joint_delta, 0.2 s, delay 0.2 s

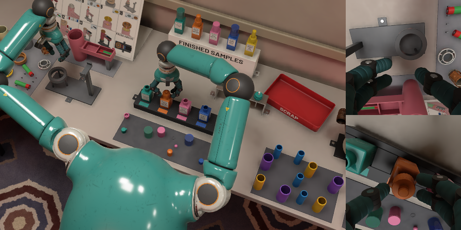R joints 156 35 -106 86 127 -74 137, 489 57 102, -1 1 -100, 42 -91 -1, 33, tips 0 -26 145, 12 24 147, -12 24 146. L joints 150 108 -96 93 -74 108 96, 456 483 183, 0 0 -100, 17 99 0, 28, tips 0 23 146, 12 -22 147, -12 -22 146. Torso joints 283. Base. Camera -477 -301 1520, 52 18 -84, 35 -94 2

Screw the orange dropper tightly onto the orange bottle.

R441515587503433446119492t500504500i500495500m500496500 L500500500500500500500501t500500500i500500500m500500500 B500500500
